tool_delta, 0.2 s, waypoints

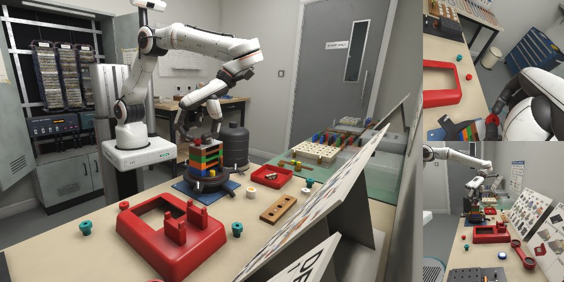R -42 193 640, -4 100 0, -100 -4 -9, 8, tips 24 46 154, 25 87 157, 9 63 90, -14 61 80, -31 59 73. Base. Camera 361, 0 29 96, 100 -1 0

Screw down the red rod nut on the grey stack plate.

R499500500499499502492t501508497i502490495m500500499r500500501l501500500 B500500500
